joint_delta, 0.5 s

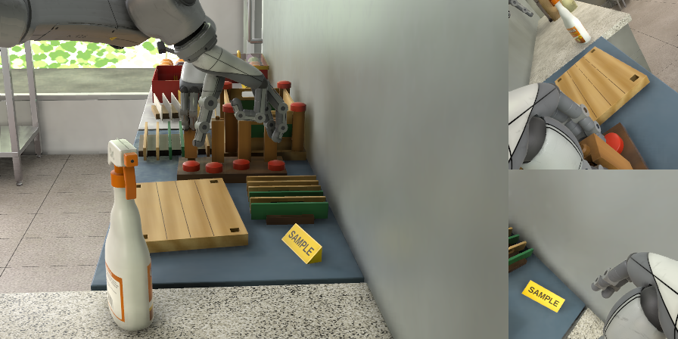R joints -6 74 -21 131 30 -56 55, 481 -422 1043, 0 0 -100, 100 0 0, 104, tips 9 -10 133, 26 112 135, 7 113 135, -11 43 72. L joints 63 51 -94 106 101 -32 -52, 508 116 918, 0 -2 -100, 20 98 -2, 21, tips 15 -32 134, 26 -69 135, 8 -70 135, -11 -44 66. Torso joints 912. Base. Camera 229 -1400 1336, 26 91 -33, 96 -27 1

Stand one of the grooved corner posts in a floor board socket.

R500501500501501500500500t500500500i500500500m500500500r500500500 L548463448573335548731485t504464485i497519493m498518492r500499495 B500500500
